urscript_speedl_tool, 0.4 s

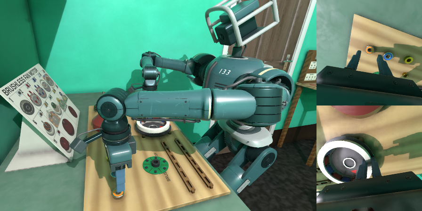R -26 383 803, 1 100 0, -30 0 95, 14. L -87 361 368, 1 100 -1, -39 1 92, 48. Base. Camera 431, 2 38 93, 100 -5 0

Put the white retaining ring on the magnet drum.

speedl(in_tool([0.000, 0.000, 0.000, 0.00, 0.00, 0.00]), a=5) # right
rq_move(199) # right
speedl(in_tool([0.000, 0.000, 0.000, 0.00, 0.00, 0.00]), a=5) # left
rq_move(144) # left
set_base([0.000, 0.000, 0.000])
